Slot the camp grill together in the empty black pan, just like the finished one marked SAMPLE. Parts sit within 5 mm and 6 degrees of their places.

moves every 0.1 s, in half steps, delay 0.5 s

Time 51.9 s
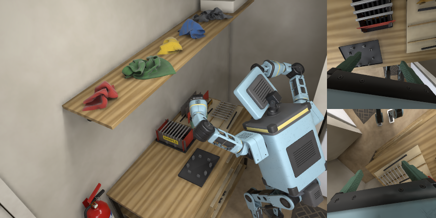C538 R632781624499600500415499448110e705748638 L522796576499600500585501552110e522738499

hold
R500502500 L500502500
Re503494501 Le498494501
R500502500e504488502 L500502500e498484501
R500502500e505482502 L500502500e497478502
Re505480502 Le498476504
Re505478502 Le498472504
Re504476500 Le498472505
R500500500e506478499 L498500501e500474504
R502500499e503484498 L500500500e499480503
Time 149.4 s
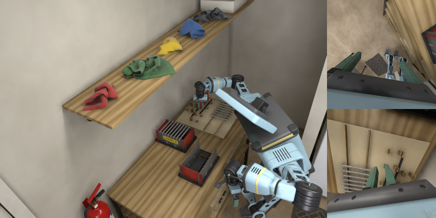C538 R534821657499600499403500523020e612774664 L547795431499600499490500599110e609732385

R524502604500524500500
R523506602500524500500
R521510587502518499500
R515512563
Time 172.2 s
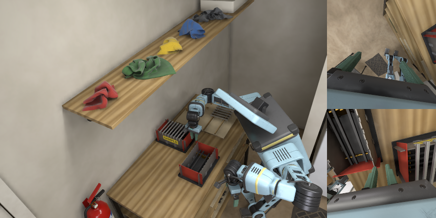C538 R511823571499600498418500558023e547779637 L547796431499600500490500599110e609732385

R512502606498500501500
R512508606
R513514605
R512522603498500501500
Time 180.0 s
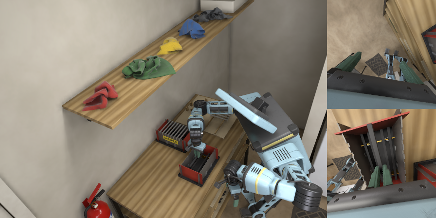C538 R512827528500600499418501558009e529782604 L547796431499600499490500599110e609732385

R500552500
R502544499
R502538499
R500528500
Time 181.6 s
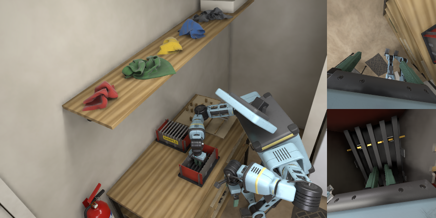C538 R512849528500600500418500558018e530793604 L547796431499600499490500599110e609732385

R516430548500512500500
R525436569500522500500
R529442584500530500500
R532448590502532499500
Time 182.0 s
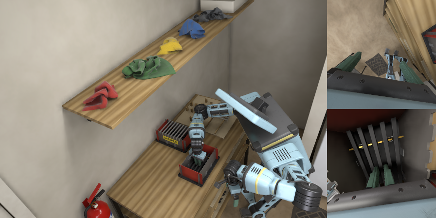C538 R512844528500600499419500558015e530789605 L547796431499600499490500599110e609732385

R536464592501534497500
R539484597501536497500
R541498601502538499500e574490594
R541504601502538499500e583488591
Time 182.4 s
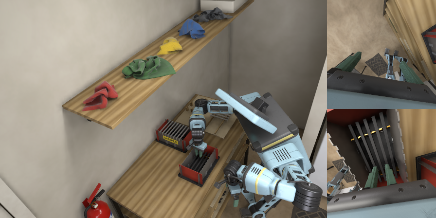C538 R516829541499600499427500568021e534782619 L547796431499600500490500599110e609732385

R542510598500538500500
R543516597500536500500
R545522596501536497500
R545524596501536497500
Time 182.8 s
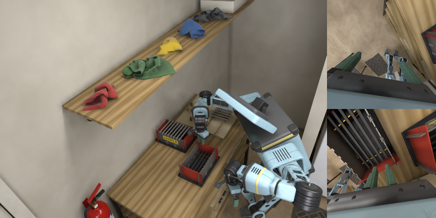C538 R524823562500600499447501585021e548779638 L547796431499600500490500599110e609732385

R544524594500536500500
R546524593500536500500
R547526595502536499500
R549526594502536499500
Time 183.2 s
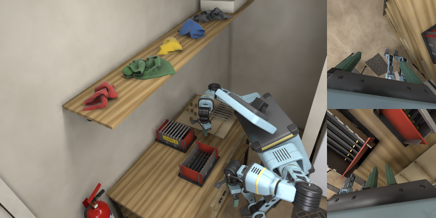C538 R533825581499600499470501595021e564779652 L547796431499600500490500599110e609732385

R549524592500536500500
R549522592500536500500e612474492
R549524592502536499500e602478486
R549524592502538499500e595478481
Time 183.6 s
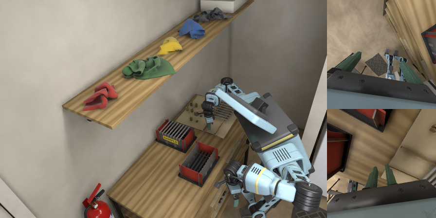C538 R544831605500600499501501600021e599774664 L547796431499600500490500599110e609732385

R551524591500536500500e585480475
R549524587500534500500e576482476
R545524576502528499500e553488479
R532520557502518499500
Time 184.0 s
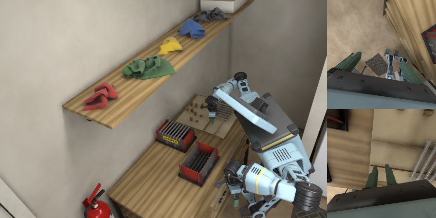C538 R555837625500600498529502596021e625768662 L547795431499600500490500599110e609732385

R519514533
R507506512500502500500
R501500502
hold
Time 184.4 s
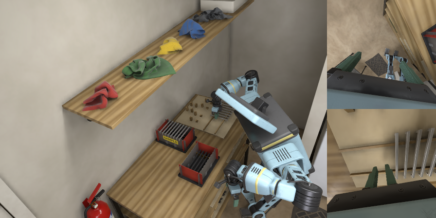C538 R566842645500600498553501585021e640764657 L547796431499600499490500599110e609732385

hold
R500516500503500501500
R501530502504500502500
R501532502
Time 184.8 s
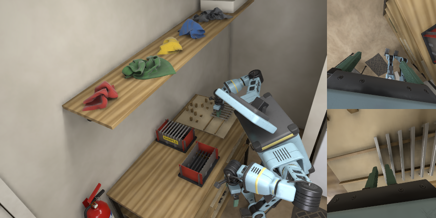C538 R570845651500600499558501581021e643763656 L547796431499600499490500599110e609732385

R500526500
R500516500
hold
hold
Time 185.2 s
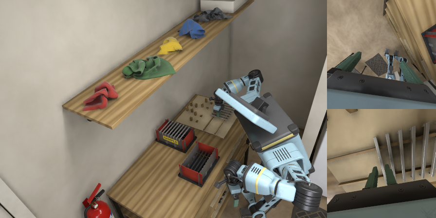C538 R570848651499600500558500581021e642764656 L547796431499600499490500599110e609732385

R500500500500500500479
hold
hold
hold
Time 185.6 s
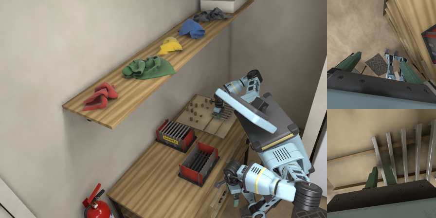C538 R570852652499600500558501581021e641764657 L547796431499600499490500599110e609732385

hold
hold
R498476501e511502496
R495450496e517498493
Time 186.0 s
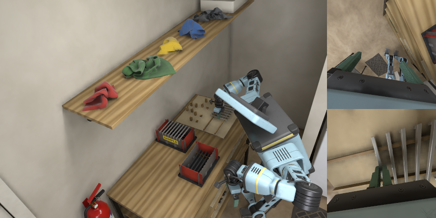C538 R570852652499600500558501581007e641764657 L547796431499600499490500599110e609732385

R486444476e503496498
R472450454e482502508
R458458434e457508517
R449462418e438514524
R447464410e421520526
R447464410e408524524
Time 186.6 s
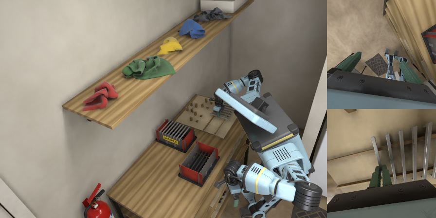C538 R569847651498600500558501581007e643764656 L547796431499600499490501599110e609732385

R447464410
R449466409
R451464408
R450464407
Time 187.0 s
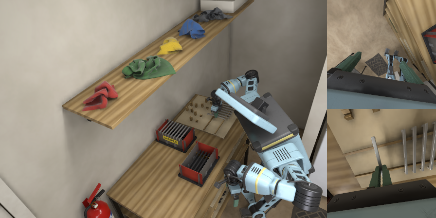C538 R561837637499600500558500581007e634765660 L547796431499600499490501599110e608732385

R450470407
R450478407
R448486403e369516455
R448496401
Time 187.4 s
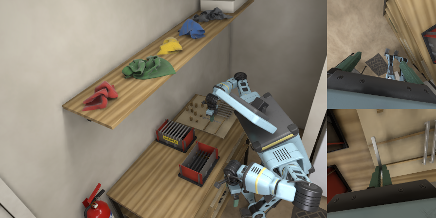C538 R550828617499600500558501581007e612770664 L547796431499600499490501599110e608732385

R448498401
R453500400
R453500400
R453500400
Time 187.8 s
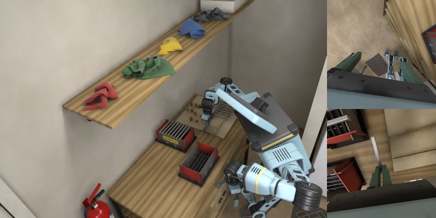C538 R539822597499600500558501581007e582776660 L547796431499600499490501599110e609732385

R455498399
R455498399e432496408
R455500399e441494407
R456500398498498501500e449496402
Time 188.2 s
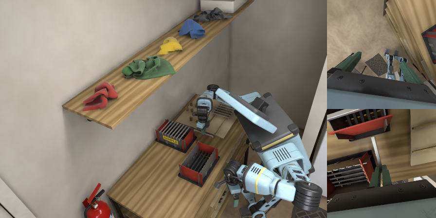C538 R526821572499600500558500581007e551780641 L547796431499600499490501599110e608731385

R456498398
R456500398
R460508401
R462512404
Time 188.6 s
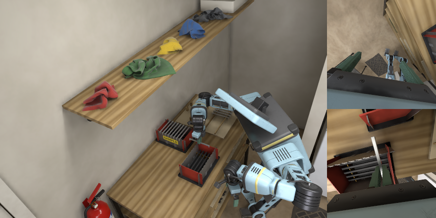C538 R517821552500600500558500581007e538781626 L547796431499600499490501599110e608731385

R469514425
R479516450
R490510478
R497504495
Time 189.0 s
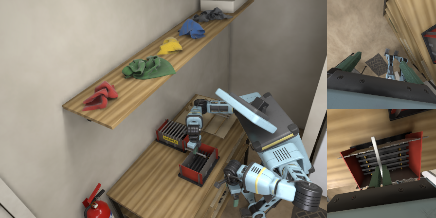C538 R506821527500600500557500582007e527780598 L547796431499600499490501599110e608731385

hold
hold
R506506503
R510512506
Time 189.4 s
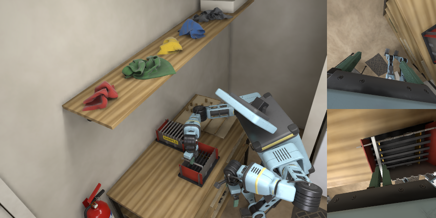C538 R501824513500600500557500582007e525780586 L547796431499600499490501599110e608731385

R507518505
R501520502
R500518500
R500516500
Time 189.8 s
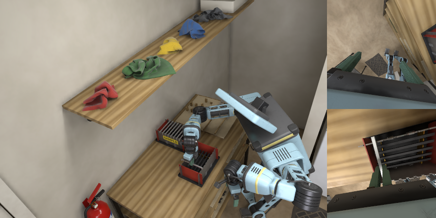C538 R501824512499600500557501582007e525781585 L547796431499600499490500599110e609732385

R500510500
hold
hold
R500502500
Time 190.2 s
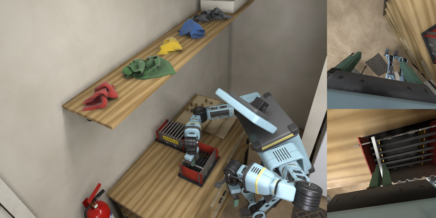C538 R502828513499600499557501582007e526783587 L547796431499600499490500599110e609732385

R500494500
R499490498
R499486498
R498490497
R496494498
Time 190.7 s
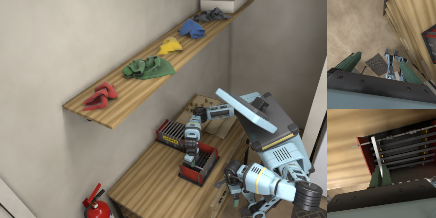C538 R502829513499600500557501582007e526784587 L547796431499600499490500599110e608732385

hold
R499498498
hold
hold
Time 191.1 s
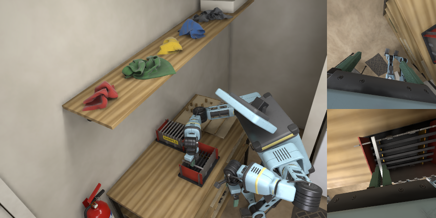C538 R502827512499600500557501582007e525782586 L547796431499600499490500599110e609732385

R500482500
R500466500498500501500
R500468500
R500482500
R500502500
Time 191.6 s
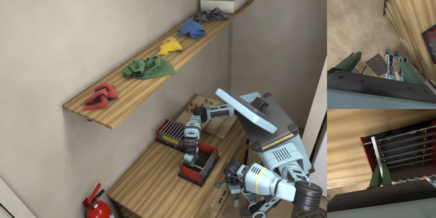C538 R501827512499600500557501582007e525782586 L547796431499600499490500599110e609732385

R502518499498500501500
R502518499
hold
hold
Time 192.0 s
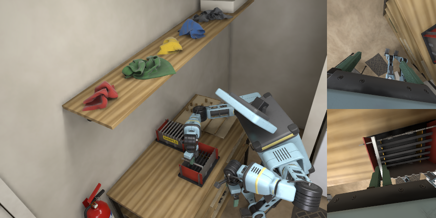C538 R501821512499600499557502582007e525779586 L547796431499600499490500599110e609732385

hold
R498510501
R498520501500498500500
R498522501
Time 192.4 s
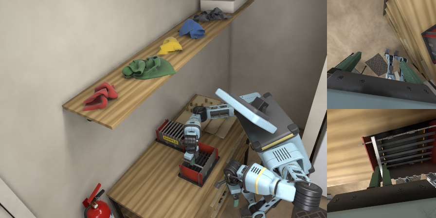C538 R502824512498600498557503582007e525781586 L547796431499600499490500599110e609732385

R500518500
R500518500
R500516500
R500510500
R500506500503500501500
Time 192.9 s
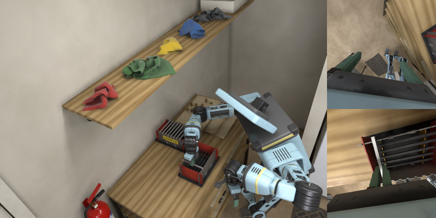C538 R501826512499600498557502582007e525782586 L547796431499600499490500599110e609732385

hold
hold
R500500500500500500510
hold
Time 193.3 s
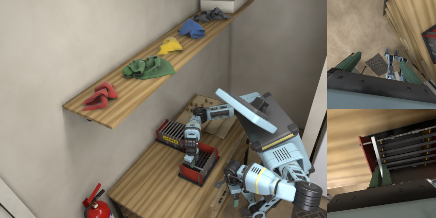C538 R501830512499600498557503582007e526784587 L547796431499600499490500599110e609732385

hold
hold
R500496500
R500474500
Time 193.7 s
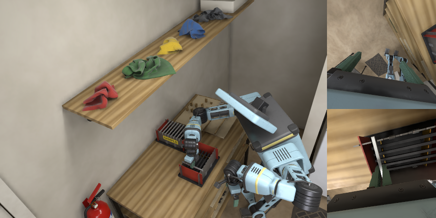C538 R501831512498600499557502582007e526784586 L547796431499600499490500599110e609732385

R501452502500500500504
R506450515
R512458533
R521476562
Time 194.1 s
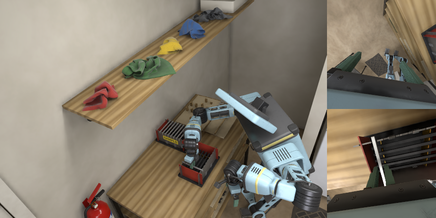C538 R501830512498600499557502582017e526784586 L547796431499600499490500599110e609732385

R530494586
R537504598
R541504601
R542504603e539500602
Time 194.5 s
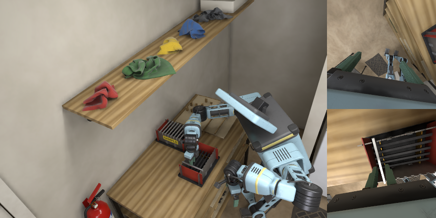C538 R503821515498600499557502582021e526780589 L547796431499600499490500599110e609732385

R542504603
R544504602
R544506602
R544506602
